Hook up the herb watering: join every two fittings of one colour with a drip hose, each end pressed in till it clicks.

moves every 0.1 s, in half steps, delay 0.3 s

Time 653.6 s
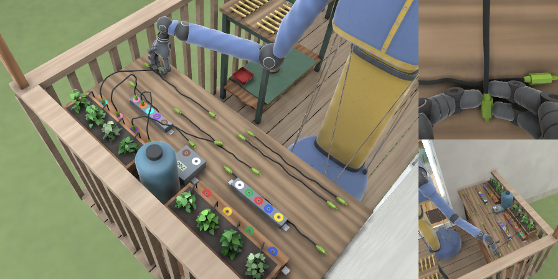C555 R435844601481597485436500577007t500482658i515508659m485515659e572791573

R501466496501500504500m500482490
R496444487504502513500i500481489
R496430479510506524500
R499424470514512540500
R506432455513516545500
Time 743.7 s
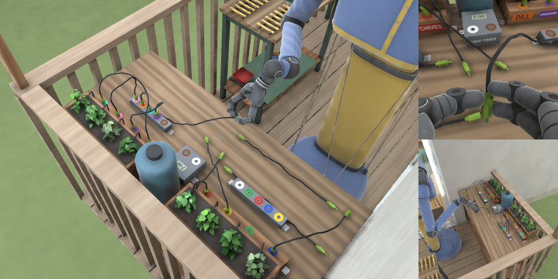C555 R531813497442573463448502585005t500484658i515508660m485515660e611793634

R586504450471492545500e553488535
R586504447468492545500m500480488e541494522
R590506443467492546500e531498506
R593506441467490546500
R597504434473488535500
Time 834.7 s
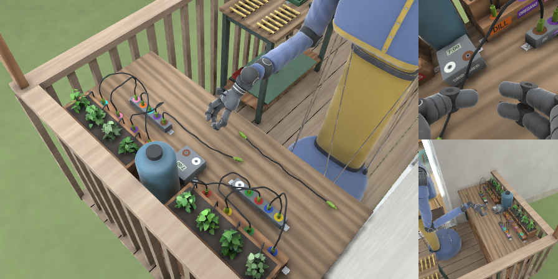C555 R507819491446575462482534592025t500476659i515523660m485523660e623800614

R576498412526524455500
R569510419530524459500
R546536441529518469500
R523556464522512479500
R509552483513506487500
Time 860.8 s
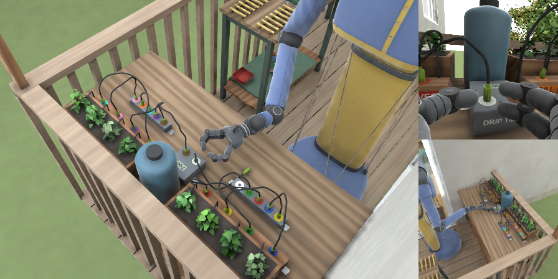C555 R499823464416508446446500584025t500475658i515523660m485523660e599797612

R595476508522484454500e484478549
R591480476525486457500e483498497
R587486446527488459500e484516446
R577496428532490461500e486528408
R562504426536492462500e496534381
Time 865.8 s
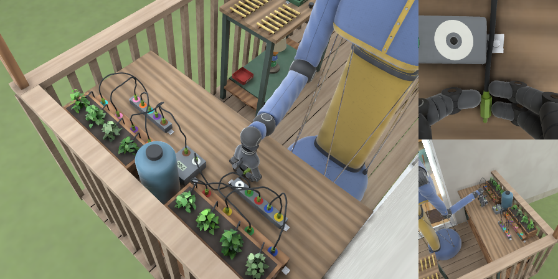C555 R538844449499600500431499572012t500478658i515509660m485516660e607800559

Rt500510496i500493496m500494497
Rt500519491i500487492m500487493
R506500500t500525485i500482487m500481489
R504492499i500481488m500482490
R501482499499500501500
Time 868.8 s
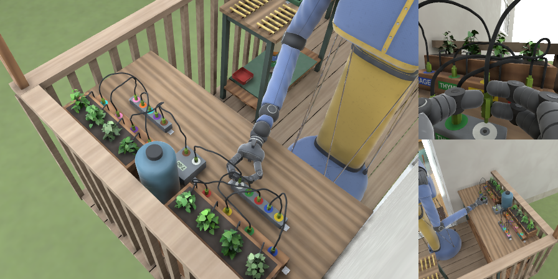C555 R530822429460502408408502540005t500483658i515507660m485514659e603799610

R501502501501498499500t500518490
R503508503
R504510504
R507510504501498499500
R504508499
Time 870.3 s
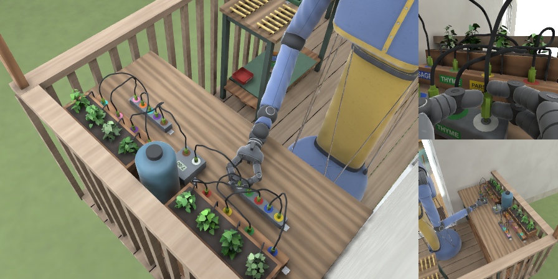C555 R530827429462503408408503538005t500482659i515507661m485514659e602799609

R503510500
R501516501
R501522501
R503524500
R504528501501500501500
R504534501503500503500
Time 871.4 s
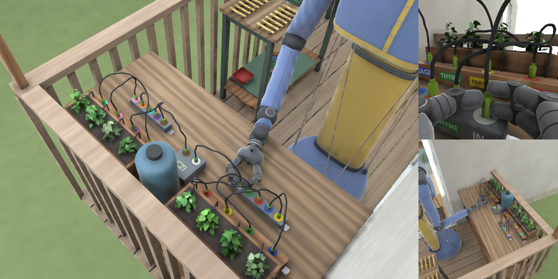C555 R531830429462503408408501538005t500482658i515507661m485513659e602799608

R501498499
R501496499
hold
hold
Rt500521489i500483491m500485494
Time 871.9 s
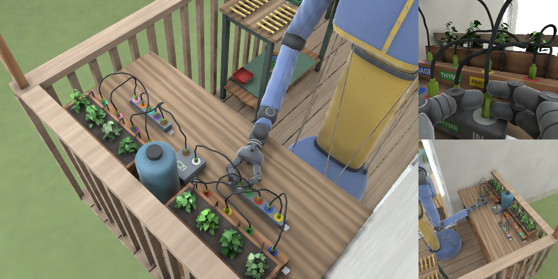C555 R531829429462503408408500538005t500482658i515507661m485513659e603799609

Rt500505505i500502506m500500506
Rt500483516i500524513m500524517
Rt500470517i500534514m500532517
Rt500467511i500537511m500530511
Rt500479504i500522505m500515503
Rt500480502i500509502m500504501
Rt500482499i500501500
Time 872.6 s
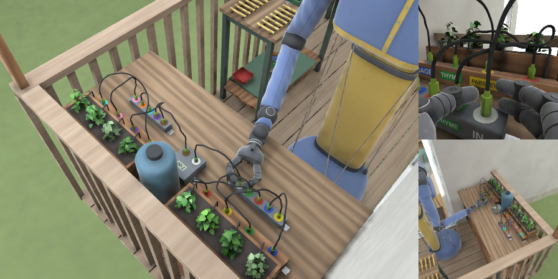C555 R530829430462503408408500538045t500468673i515533675m485538677e602799610

Rt500482499
Rt500481500
R516498496t500479501m500500499
Rt500477501
Rt500476501
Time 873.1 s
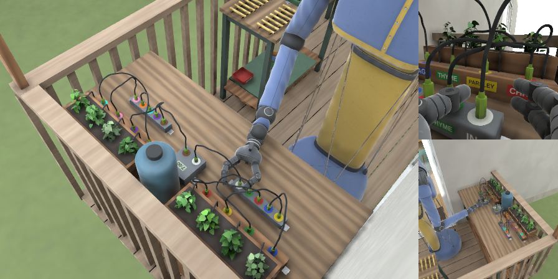C555 R529829430462503408408500538062t500462673i515547678m485546679e602799609

Rt500475501
R521496502t500474502
R527492513t500473502
R535486533t500473502
R544478554t500474501
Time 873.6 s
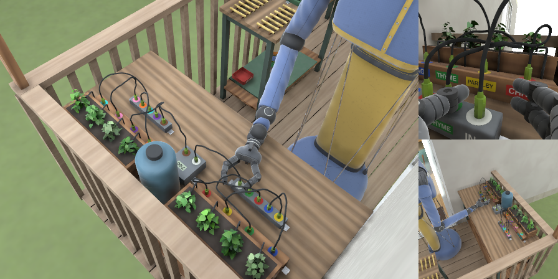C555 R529829430461503408408500539065t500459674i515546678m485546678e602798610

R544470571t500484500e524484577
R537468584t500511501e520476587
R536466588t500518501e520472589
R537464584e523470587
R536462577t500508500e523470581
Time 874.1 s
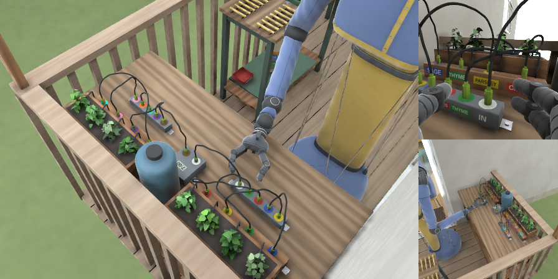C555 R538824446462504408408500538088t500436676i515546678m485546678e608795627

R533462568e520470572
R526470553e515476555
R519480534e509482535
R510488516
R506492506
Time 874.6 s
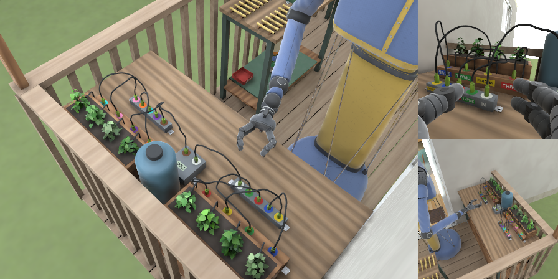C555 R545816465462504408408500538073t500451677i515546678m485546678e612788645

hold
hold
hold
hold
hold
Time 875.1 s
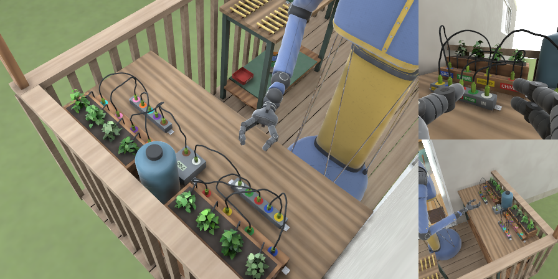C555 R547814468462503408408500538072t500452677i515546678m485546678e614786650

hold
hold
hold
hold
hold
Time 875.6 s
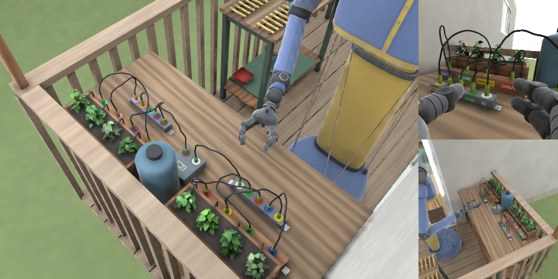C555 R547814468462503408408500538072t500452677i515546678m485546678e614786650

hold
hold
hold
hold
hold
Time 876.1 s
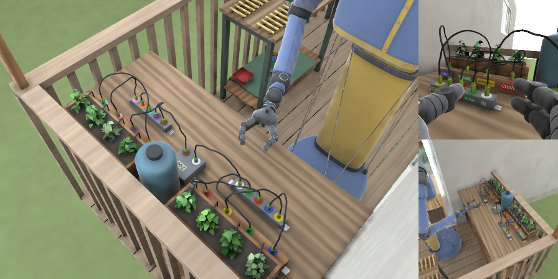C555 R547814468462503408408500538072t500452677i515546678m485546678e614786650

done
